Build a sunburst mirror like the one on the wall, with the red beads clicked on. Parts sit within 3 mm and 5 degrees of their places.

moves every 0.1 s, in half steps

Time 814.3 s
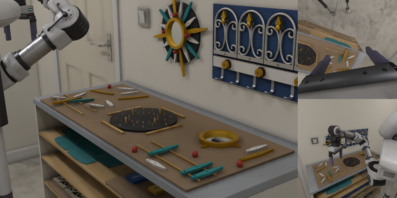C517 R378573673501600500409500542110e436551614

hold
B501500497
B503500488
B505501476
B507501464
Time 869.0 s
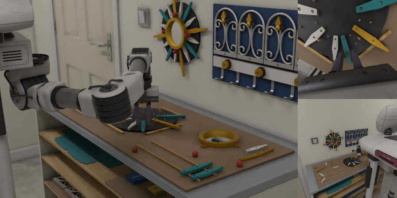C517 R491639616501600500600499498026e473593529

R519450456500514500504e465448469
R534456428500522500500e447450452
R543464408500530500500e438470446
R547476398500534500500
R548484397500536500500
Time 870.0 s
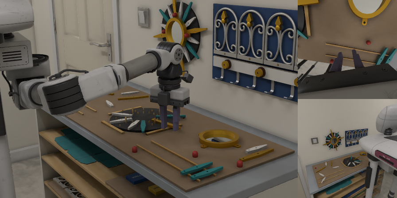C517 R513628566500600500583500444030e446581509

R549504395500534500500
R548510397500536500500
R548514397500536500500
R546518400498534499500
R543524408498530499500
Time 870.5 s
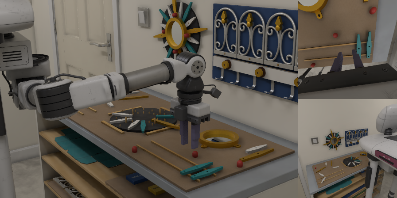C517 R525631539500600500561500421030e442583507

R533528431498520499500
R520526461500512500500
R509516484
hold
hold
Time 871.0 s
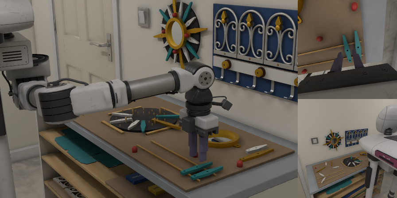C517 R529635531500600500555501416030e443586507

R500500500
hold
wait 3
R498518499
R496536498499502497500
R498540499
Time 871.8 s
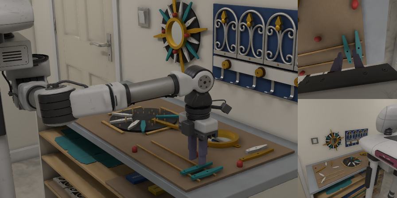C517 R528639531500600500555500416030e442587506

R500532500
R500518500
R500506500
hold
R500500500500500500470
hold
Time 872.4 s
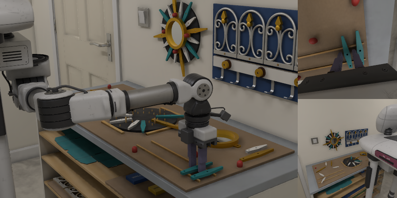C517 R528643531501600500554499416030e442589506

hold
hold
hold
hold
R500498500
R499486502
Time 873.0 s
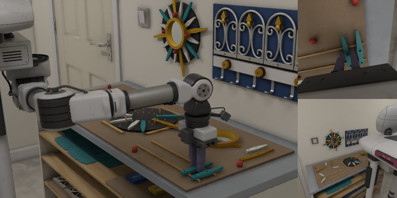C517 R528643531501600500554500416018e442589506

R498470510500498500500
R490460537500492500500
R481460568500486500500
R473466591499482502500
R471474601499480502500
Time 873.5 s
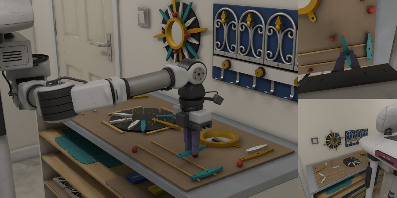C517 R525634543501600499561499421018e443584507

R471482605500478500500
R470484607502478501500
R468488606502478501500
R468490606502476501500e538498523
R468492606500476500500e544498528
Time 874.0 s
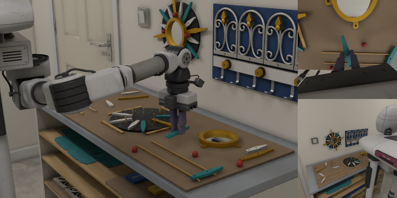C517 R517631572501600500576499435018e451581512

R470494607500478500500
R470496607500478500500
R470498607502478501500
R468498606502476501500
R468498606500476500500
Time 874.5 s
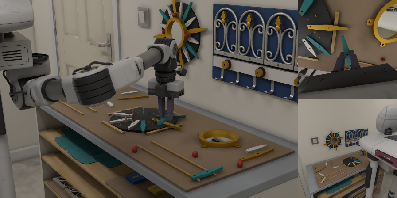C517 R510630600501600500588499453018e464579523

R471500605500478500500
R471502605500478500500
R468504606500476500500
R468504606500476500500
R470504607502478501500
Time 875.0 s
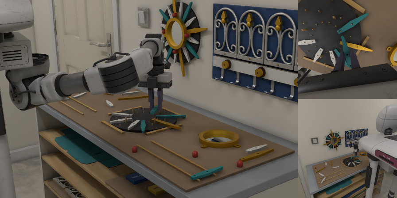C517 R502630628501600499596499472018e479577542

R470506607502478501500
R471510605500478500500
R469512604500478500500
R470516603500478500500
R473520595502480501500
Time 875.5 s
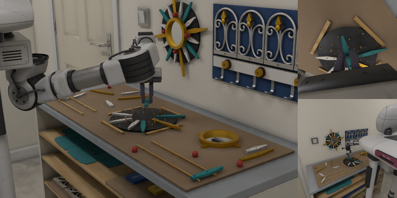C517 R494633656500600499600500492018e489577567

R480522570503486499500
R488520543
R495512517500498500500
hold
hold
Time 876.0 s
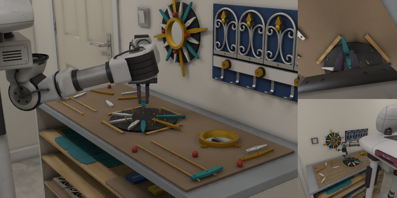C517 R491637667500600499600500499018e492579577

hold
R500500500
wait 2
R500510500
R500520500
R500524500
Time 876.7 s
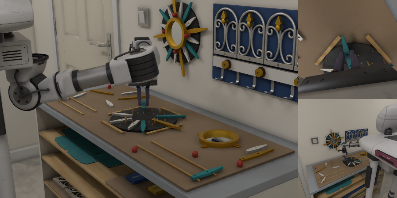C517 R491640667500600499600500499018e492580577

R500522500
R500520500
R503516499
hold
R500502500
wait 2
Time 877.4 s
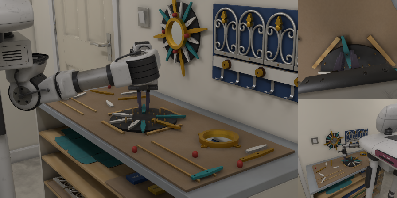C517 R492643667500600499600500499018e492582577

R500502500502500501510
R500502500502500501508
hold
hold
hold
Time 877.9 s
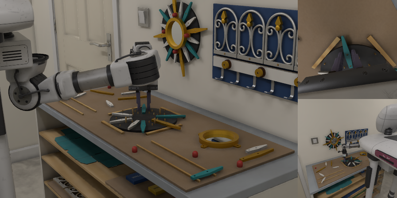C517 R492643666500600500600500499026e492582577

hold
R500490500
R500474500
R489460506500496500500
R469454517498488499500e498484519
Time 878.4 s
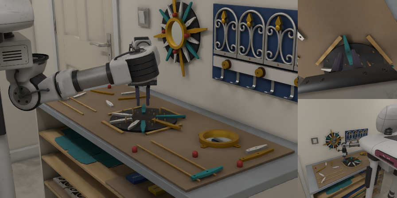C517 R490637667500600500600500501026e492580577

R442458531498478499497
R422468542500468500500
R411476548500462500500
R409484547500460500500
R409488547500460500500
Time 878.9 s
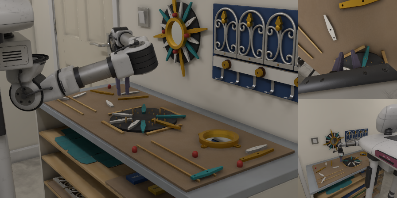C517 R469630679501600500595499531023e491576590

R412492546502460501500
R412494546501460503500
R412496546499460502500
R411498548500460500500
R411500548500460500500
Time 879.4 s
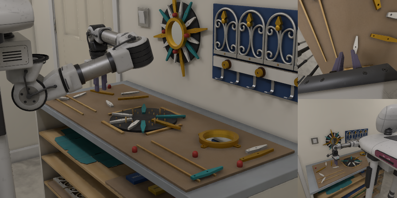C517 R446629692501600500577500564023e488575610

R412500546502462501500
R412502546502462501500
R412504546500460500500
R412506546500460500500
R411508548499460502500
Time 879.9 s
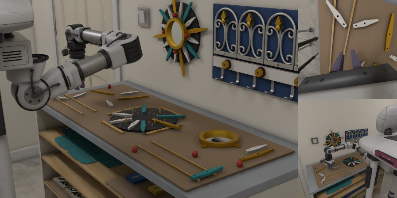C517 R422630704501600500550500587023e479576632

R411510548501462503500
R411516548502462501500
R412522546502462501500
R424526538500468500500
R449526526500480500500
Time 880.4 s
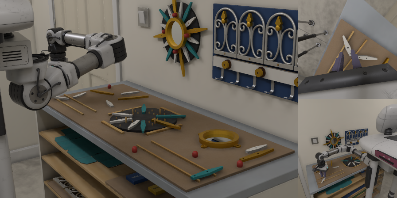C517 R401635716500600500520500598023e465580651

R474520515500490500500
R491510505
R497502501
hold
hold
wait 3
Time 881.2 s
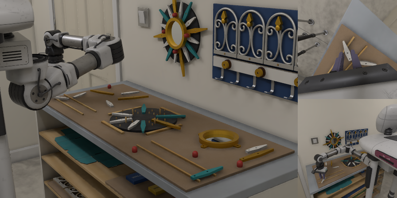C517 R399637717500600500517500599023e462581654

R500506500502498505507
R503510499501494512500
R505516498500492515500
R503520497499492517500
R501524498
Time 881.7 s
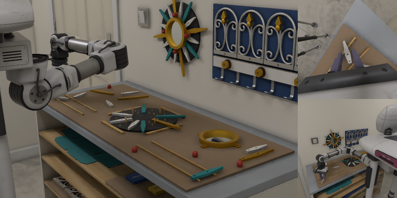C517 R399641717489599500512502599030e466586651

R501524498500498504500
R500516500
hold
hold
R500498500500500500470
hold
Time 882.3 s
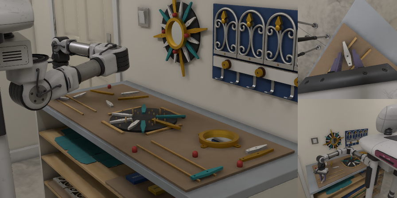C517 R399643717488599500511501599030e467589651

hold
hold
hold
hold
R500498500
R503486499
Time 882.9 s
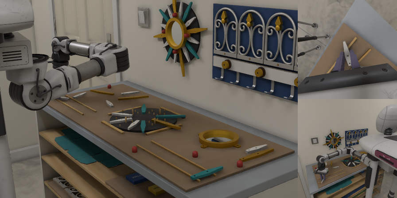C517 R399643717488599500511501599018e467589651

R509470495500502500500
R536456479501512498500
R564452460499522497500
R585460446499530497500
R594472441499534497500
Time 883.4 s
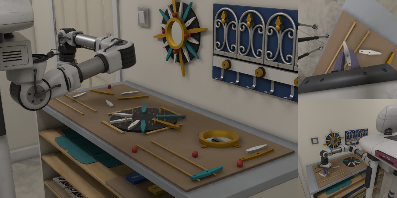C517 R411633709490599502525501597018e475583640

R598480441498536495500e555488411
R597484438498536495500
R598490436497536497500
R600494437497538497500
R600496437497538497500
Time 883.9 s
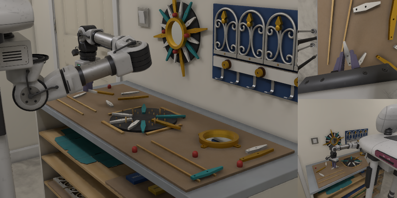C517 R437630693494600503556501583018e488580615

R600498437498538495500
R600502437496536494500
R599504439495536496500
R599508439495538498500
R598512436497538497500
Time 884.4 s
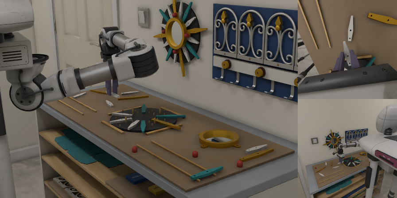C517 R463630676498600502581500559018e492579590

R596518437497534497500
R589522443497532497500
R566526459496524498500
R540526474498514499500
R518516488
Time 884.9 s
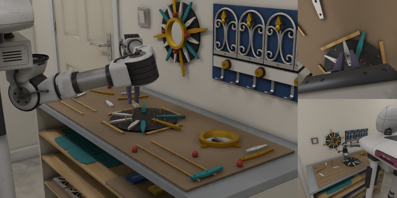C517 R482636663500600500593500538018e492581574

hold
hold
hold
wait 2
R497500501
hold
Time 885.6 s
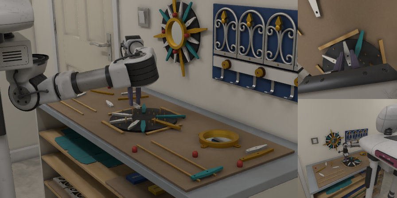C517 R483637662500600500593500538018e492581573

hold
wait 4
R500510500
R500520500
R498526499
R498522499
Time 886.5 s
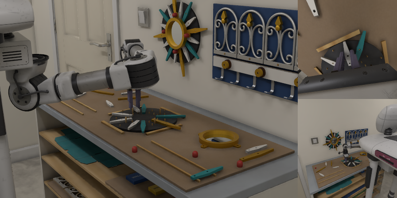C517 R482641662500600500593500538018e492583573

R500518500
R502518501
R502518501
R502518501500500500500
hold
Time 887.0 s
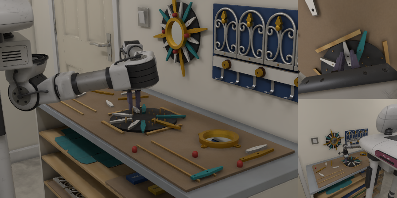C517 R482641662501600500593499538018e492584573

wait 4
R502506501
R502500501
R501498503
hold
R500502500
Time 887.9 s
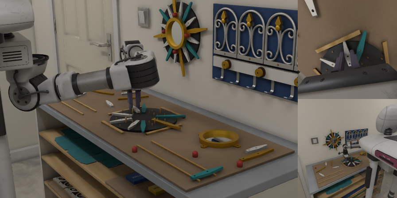C517 R483641663501600500593499538018e492583573

R500508500
R500512500
R500510500
R500506500
hold
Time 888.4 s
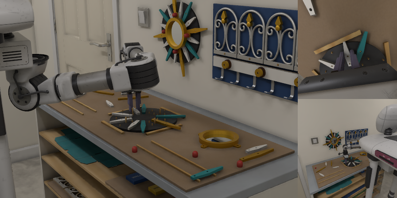C517 R483643663501600500593499538018e492584573

hold
R500502500500500500510
R500502500500500500507
hold
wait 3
R500492500
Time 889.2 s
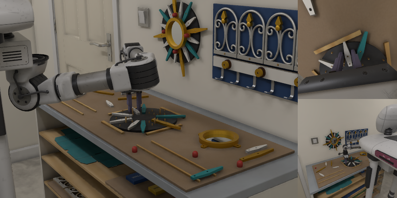C517 R483643663501600500593499538025e492584573

R500478500
R494462508
R481452522
R461456544500502500506e501480551
R442468566e502484580
